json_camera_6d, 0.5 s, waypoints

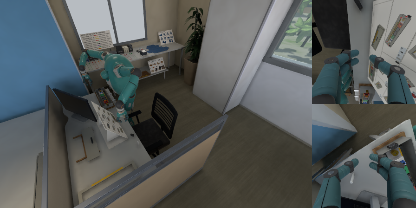R -890 -259 1726, 2 75 66, 100 -4 1, 25, tips 0 -22 146, 12 21 146, -12 20 146. L -314 156 1242, -7 65 76, -84 37 -39, 24, tips 0 21 145, 12 -20 146, -12 -20 147. Base. Camera 1815, -3 -75 -66
{"right": {"position": [-0.890, -0.259, 1.726], "rotation": [-0.033, -0.661, 0.749, 0.999, -0.039, 0.009], "gripper": 0.025, "thumb": [0.000, -0.022, 0.146], "index": [0.012, 0.021, 0.146], "middle": [-0.012, 0.020, 0.146]}, "left": {"position": [-0.314, 0.156, 1.242], "rotation": [0.532, 0.669, -0.520, -0.844, 0.367, -0.391], "gripper": 0.024, "thumb": [0.000, 0.021, 0.145], "index": [0.012, -0.020, 0.146], "middle": [-0.012, -0.020, 0.147]}, "base": [0.000, 0.000, 0.000]}

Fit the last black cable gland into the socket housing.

{"right": {"position": [-0.890, -0.259, 1.726], "rotation": [-0.033, -0.662, 0.749, 0.999, -0.040, 0.009], "gripper": 0.024, "thumb": [0.000, -0.021, 0.146], "index": [0.012, 0.021, 0.146], "middle": [-0.012, 0.021, 0.146]}, "left": {"position": [-0.232, 0.232, 1.205], "rotation": [0.896, 0.385, -0.221, -0.425, 0.602, -0.676], "gripper": 0.024, "thumb": [0.000, 0.022, 0.145], "index": [0.012, -0.020, 0.146], "middle": [-0.012, -0.020, 0.147]}, "base": [0.000, 0.000, 0.000]}
